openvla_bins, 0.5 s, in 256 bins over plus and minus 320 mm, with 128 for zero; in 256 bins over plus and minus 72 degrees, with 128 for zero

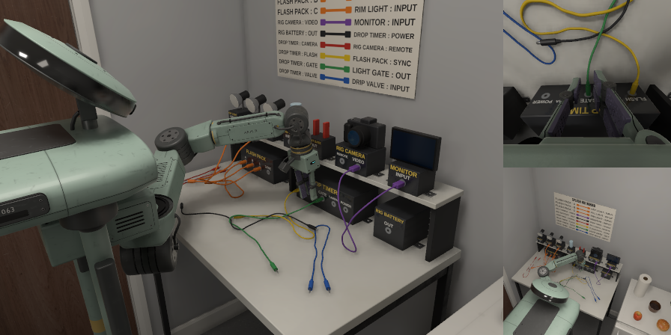R 180 78 1249, 22 86 46, -52 -29 80, 22. Base. Camera 630, -6 -93 -37

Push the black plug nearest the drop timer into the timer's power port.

123 131 109 130 192 163 46 128 128 128
